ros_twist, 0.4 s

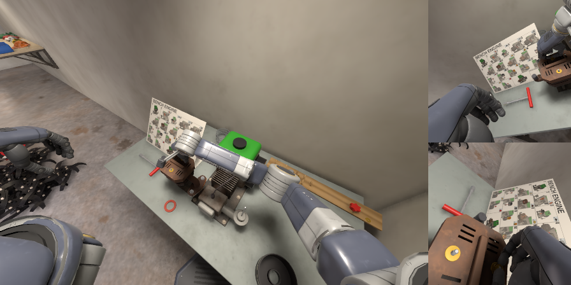R 495 182 187, 9 -10 -99, 71 71 0, 0, tips 18 36 106, 18 57 108, 7 43 65, -10 40 58, -22 41 52. L 297 436 412, 0 -1 -100, -99 17 0, 35, tips 15 -22 124, 21 -72 126, 4 -72 125, -13 -73 121, -28 -74 110. Base. Head 5 47. Camera 112 9 722, 68 5 -73, 8 -100 0

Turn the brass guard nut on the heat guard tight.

right_twist: {linear: {x: -0.001, y: 0.001, z: 0.001}, angular: {x: 0.01, y: -0.01, z: -0.33}}
right_gripper: {position: 0.002}
right_thumb: {thumb_x: -0.002, thumb_y: -0.025, thumb_z: 0.008}
right_index: {index_x: -0.002, index_y: 0.025, index_z: 0.010}
right_middle: {middle_x: 0.000, middle_y: 0.000, middle_z: 0.004}
right_ring: {ring_x: 0.001, ring_y: 0.000, ring_z: 0.003}
right_little: {little_x: -0.001, little_y: -0.003, little_z: 0.003}
left_twist: {linear: {x: 0.000, y: 0.001, z: 0.000}, angular: {x: 0.00, y: 0.00, z: 0.00}}
left_gripper: {position: 0.035}
left_thumb: {thumb_x: 0.000, thumb_y: 0.000, thumb_z: 0.000}
left_index: {index_x: 0.000, index_y: 0.000, index_z: 0.000}
left_middle: {middle_x: 0.000, middle_y: 0.000, middle_z: 0.000}
left_ring: {ring_x: 0.000, ring_y: 0.000, ring_z: 0.000}
left_little: {little_x: 0.000, little_y: 0.000, little_z: 0.000}
cmd_vel: {linear: {x: 0.000, y: 0.000}, angular: {z: 0.000}}
head: {pan: 0.00, tilt: 0.00}
